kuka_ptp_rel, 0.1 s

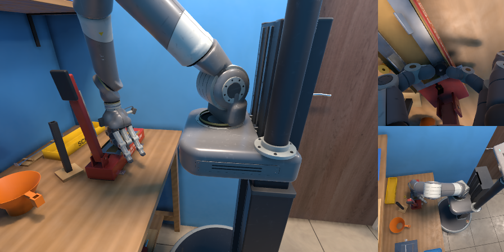R joints -28 40 -49 127 43 43 140, 461 -110 79, 0 0 -100, -84 54 0, 19, tips 0 -23 157, 30 108 170, 0 19 159, -30 111 169. Torso joints 811. Base. Camera 85 561 511, 11 -90 -43, -99 -12 -1

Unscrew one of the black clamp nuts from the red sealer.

PTP_REL {A1 2.00, A2 -1.20, A3 2.41, A4 0.02, A5 -2.09, A6 -1.61, A7 -7.98}
GRIP(4.0)
SET_thumb({thumb_x 0.0, thumb_y -0.9, thumb_z 0.5})
SET_middle({middle_x 0.0, middle_y 1.5, middle_z 1.1})
